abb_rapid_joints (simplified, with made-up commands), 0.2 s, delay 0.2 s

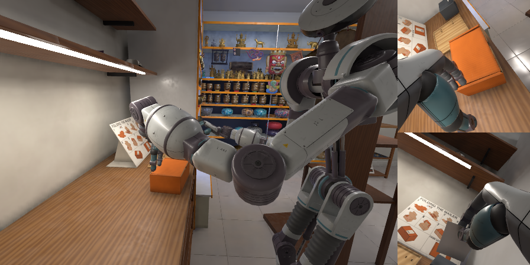R joints -5 27 33 100 126 -32 -88, 574 -583 1009, 88 15 -45, 44 7 89, 0, tips 21 53 151, 29 68 153, 6 68 154. L joints 64 24 -47 84 71 -88 -43, 719 44 1004, 0 17 -99, -6 98 17, 69, tips 21 -13 153, 30 -102 155, 6 -103 155. Torso joints 555. Base. Camera 528 796 1316, 1 -98 -22, -100 -2 3
T_ROB_R: MoveAbsJ [-5.2,27.5,33.1,100.2,125.6,-32.4,-87.7], v10, fine, tool0;
T_ROB_R: g_MoveTo 0.0;
T_ROB_R: Set_thumb [21.5,52.6,151.4];
T_ROB_R: Set_index [29.1,68.5,153.1];
T_ROB_R: Set_middle [6.1,67.9,153.6];
T_ROB_L: MoveAbsJ [64.2,23.8,-47.3,83.8,71.4,-88.3,-42.9], v10, fine, tool0;
T_ROB_L: g_MoveTo 69.0;
T_ROB_L: Set_thumb [21.0,-13.3,153.4];
T_ROB_L: Set_index [30.1,-102.4,154.6];
T_ROB_L: Set_middle [5.7,-103.1,154.8];
Set_torso [554.8];
Set_base [0.0,0.0,0.0];

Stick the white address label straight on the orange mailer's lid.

T_ROB_R: MoveAbsJ [-7.5,26.2,25.0,110.1,120.7,-20.2,-83.8], v300, fine, tool0;
T_ROB_R: g_MoveTo 0.4;
T_ROB_R: Set_thumb [22.5,62.9,147.5];
T_ROB_R: Set_index [28.9,60.5,150.3];
T_ROB_R: Set_middle [5.7,63.5,151.6];
T_ROB_L: MoveAbsJ [64.2,23.8,-47.3,83.7,71.4,-88.2,-42.9], v10, fine, tool0;
T_ROB_L: g_MoveTo 68.9;
T_ROB_L: Set_thumb [21.4,-13.3,153.6];
T_ROB_L: Set_index [30.0,-102.2,155.3];
T_ROB_L: Set_middle [5.8,-102.6,155.0];
Set_base [-0.1,0.1,0.0];
